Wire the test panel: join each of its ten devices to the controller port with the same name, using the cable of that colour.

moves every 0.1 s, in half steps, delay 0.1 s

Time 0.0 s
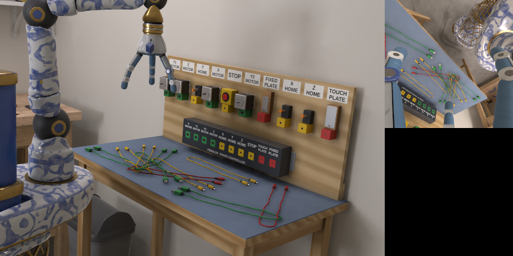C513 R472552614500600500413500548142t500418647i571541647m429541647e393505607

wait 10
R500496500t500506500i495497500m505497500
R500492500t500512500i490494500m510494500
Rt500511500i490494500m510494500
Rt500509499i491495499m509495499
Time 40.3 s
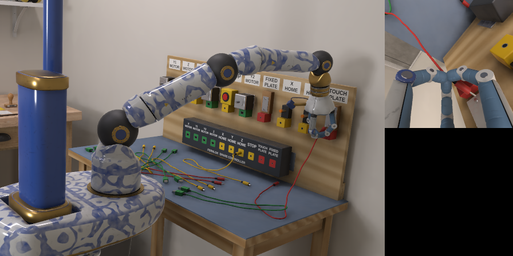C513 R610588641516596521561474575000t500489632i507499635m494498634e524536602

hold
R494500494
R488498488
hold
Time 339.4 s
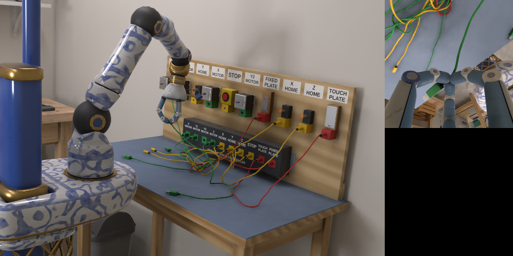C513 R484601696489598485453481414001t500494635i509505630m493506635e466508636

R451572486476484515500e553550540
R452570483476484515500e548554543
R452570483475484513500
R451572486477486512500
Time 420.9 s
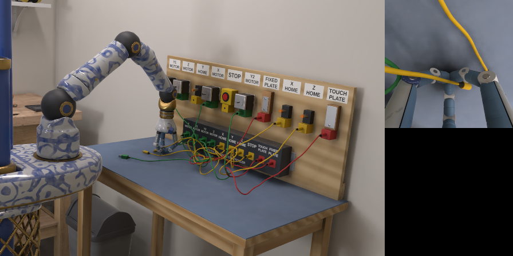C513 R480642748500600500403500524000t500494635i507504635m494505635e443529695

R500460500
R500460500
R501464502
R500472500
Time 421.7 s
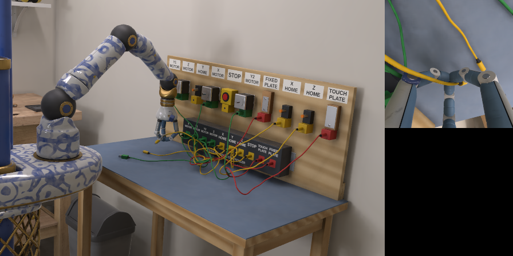C513 R480629748500600500403500524000t500494635i507504635m494505635e440524692

hold
hold
hold
hold
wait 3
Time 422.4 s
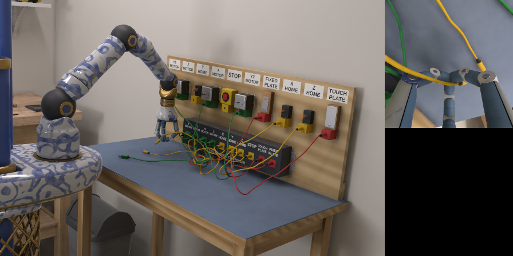C513 R480629748500600500403500524000t500494635i507504635m494505635e440524692

hold
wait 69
R501510497
R501522497
R501532497
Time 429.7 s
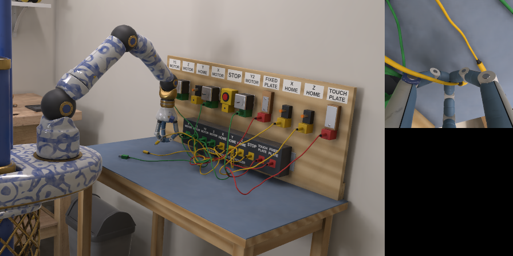C513 R480631748500600500403500524000t500494635i507504635m494505635e440524692

R501536497
R500536496e503512512
R500534496
R499526498
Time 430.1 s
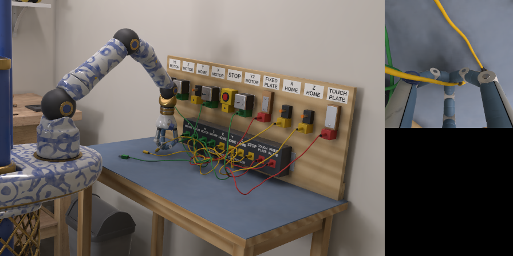C513 R480638747500600500403500524000t500494635i507504635m494505635e442527694

R501520497
R501510497
hold
hold
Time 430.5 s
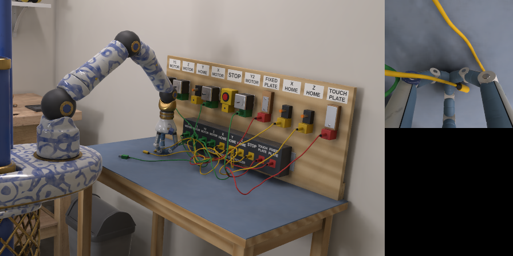C513 R480642747500600500403500524000t500494635i507504635m494505635e443529695

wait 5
Rt500509493i489493490m511493490
Rt500501495i496497494m504497494
Rt500491498i506503497m494503497
Rt500487499i510505498m490505498
Rt500487500
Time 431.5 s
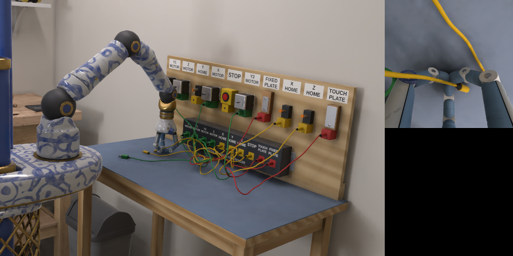C513 R480642747500600500403500524004t500490633i508505632m492505632e443529695

Rt500490500
Rt500494499
hold
Rt500499499
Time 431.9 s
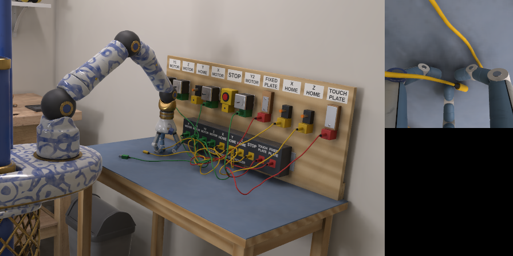C513 R480642747500600500403500524024t500477632i516509633m484509633e443529695

Rt500501500
R500500500500498500500
Rt500502500
Rt500502500
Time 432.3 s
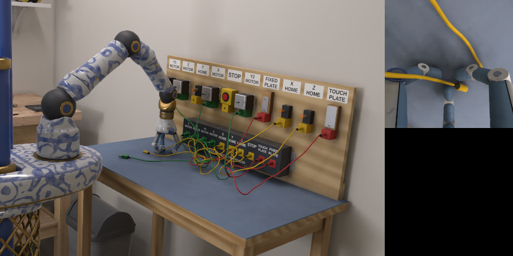C513 R480642747500600500403500523024t500478632i517509633m484509633e443529695

Rt500502500
hold
Rt500501501
R500494500t500501501
R501484502
R501470502500502500500
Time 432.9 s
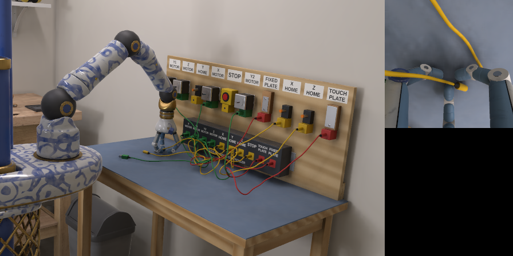C513 R480641747500600500403500523022t500481633i517509633m484509633e443529695

R501458502500506500500
R502450499500510500500
R504448495500516500500
R505456492500518500500
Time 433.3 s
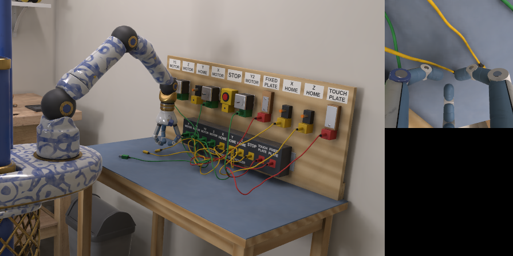C513 R480632747500600500404500529022t500481633i517509633m484509633e440525693

R504466491498518501500
R501478494498514501500
R501490497
R502498499500502500500
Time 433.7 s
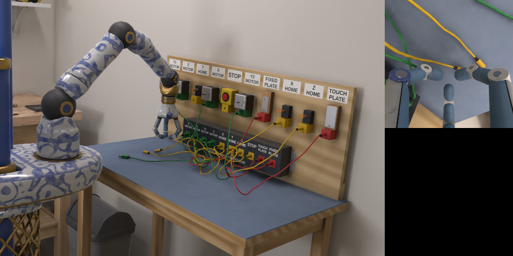C513 R481625745500600500408500540022t500481633i517509633m484509633e438521690

hold
R500500500
R497506502t500501499i499499499m501499499
R492518510500504500500t500503498i496498497m504498497
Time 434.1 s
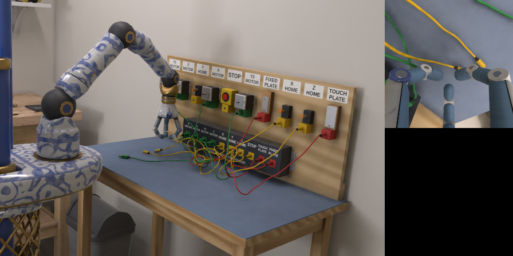C513 R481625745500600500408500540022t500481633i517509633m484509633e438521690

R491530512500506500500t500501499i499500499m501499499
R491534508t500502499i496498498m504498498
R495532503t500504498i494497497m506497497
R497530499t500506497i493496496m507496496
